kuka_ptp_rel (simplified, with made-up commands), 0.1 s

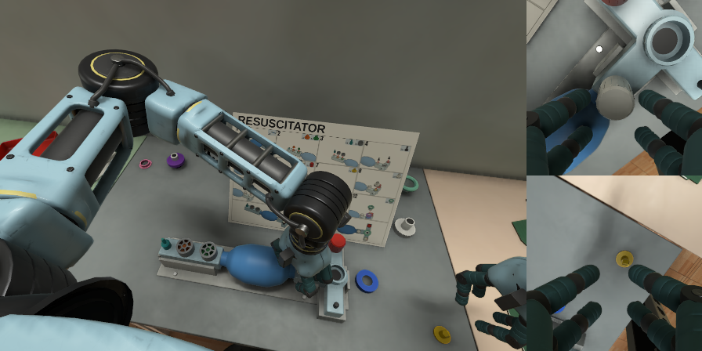R joints 108 73 -115 132 -91 81 15, 359 -251 132, 0 0 -100, -72 -69 0, 23, tips 19 -20 131, 19 20 131, -19 20 131, -19 -20 131. L joints 93 28 -105 126 -96 78 -23, 309 42 96, 0 0 -100, -53 -85 0, 39, tips 19 28 131, 19 -27 131, -19 -28 131, -19 27 131. Torso joints 671. Base. Camera 123 31 587, 58 27 -77, 42 -91 0

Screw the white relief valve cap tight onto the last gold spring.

R: GRIP(23.3)
L: PTP_REL {A1 0.07, A2 -0.98, A3 -0.04, A4 -0.62, A5 0.23, A6 -0.11, A7 12.09}
L: GRIP(39.2)
